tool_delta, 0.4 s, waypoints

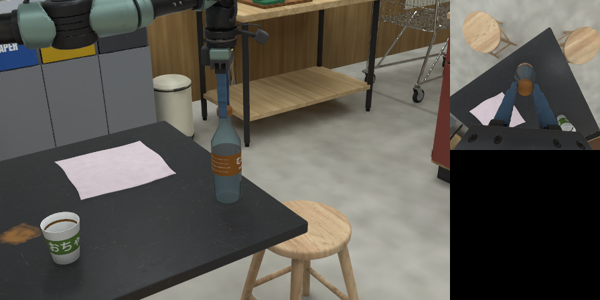R -16 421 1096, 0 100 0, -12 0 -99, 32. Camera 640, -1 43 90, 100 3 0

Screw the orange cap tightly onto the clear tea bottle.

R500500512500500500468
